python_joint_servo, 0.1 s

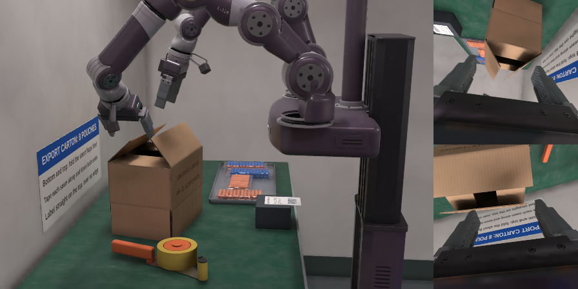R joints -16 20 1 120 -16 23 33, 462 -94 413, 31 -2 -95, 8 100 0, 94. L joints 7 44 7 88 -132 -62 47, 508 107 364, -5 -67 -74, 100 -7 0, 94. Torso joints 864. Base. Camera 84 1452 658, 14 -96 -23, -99 -15 0
right.servo_j([-0.273, 0.347, 0.015, 2.092, -0.272, 0.395, 0.584])
right.gripper.move(0.094)
left.servo_j([0.129, 0.771, 0.118, 1.535, -2.309, -1.076, 0.824])
left.gripper.move(0.094)
torso.move(0.864)
base.move(0.000, 0.000, 0.000)

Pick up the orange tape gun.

right.servo_j([-0.241, 0.346, 0.015, 2.100, -0.237, 0.380, 0.527])
left.servo_j([0.105, 0.769, 0.116, 1.535, -2.307, -1.063, 0.843])
base.move(-0.003, 0.019, 0.041)
